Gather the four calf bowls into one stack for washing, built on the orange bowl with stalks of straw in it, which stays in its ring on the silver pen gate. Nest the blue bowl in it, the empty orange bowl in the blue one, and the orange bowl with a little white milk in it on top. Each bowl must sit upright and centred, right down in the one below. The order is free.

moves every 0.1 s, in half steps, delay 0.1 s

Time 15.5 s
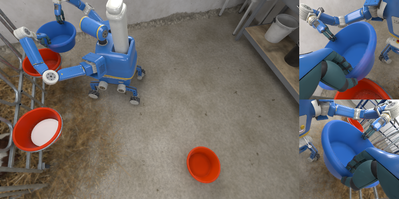C563 R310733558500600501488501401017t515535624i521566625m504568625e353743623 L301733482500600501487501401016t515468624i521437625m504435624e331733406

B523517545
B520515540
B518513534
B516512530
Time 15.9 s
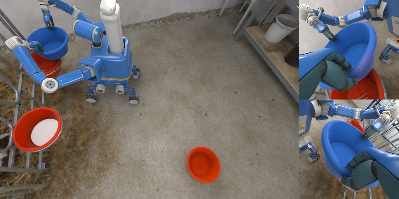C563 R294733537500600501501501400017t515535624i521566625m504568625e328743607 L295733461500600501499501400016t515468624i521437625m504435624e334733389

B513510525
B510507519
B508505514
B505503509
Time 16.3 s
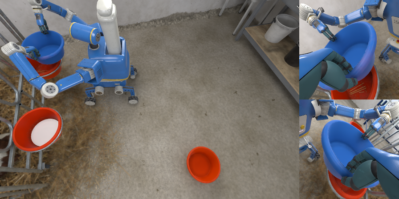C563 R287733526500600501508501400017t515535624i521566625m504568625e315743596 L293733449500600501506501400016t515468624i521437625m504435624e337733380

hold
hold
hold
hold
